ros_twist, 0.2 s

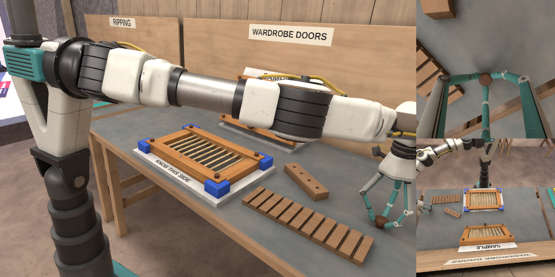R 415 -784 28, 0 0 -100, 24 -97 0, 27, tips 0 -20 199, 17 10 199, -18 10 199. Base. Camera -345 -696 549, 77 48 -42, 53 -85 0

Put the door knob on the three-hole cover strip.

twist: {linear: {x: -0.002, y: -0.001, z: 0.054}, angular: {x: 0.00, y: 0.00, z: 0.00}}
gripper: {position: 0.012}
thumb: {thumb_x: 0.000, thumb_y: 0.000, thumb_z: 0.000}
index: {index_x: 0.000, index_y: 0.000, index_z: 0.000}
middle: {middle_x: 0.000, middle_y: 0.000, middle_z: 0.000}
cmd_vel: {linear: {x: 0.000, y: 0.000}, angular: {z: 0.00}}
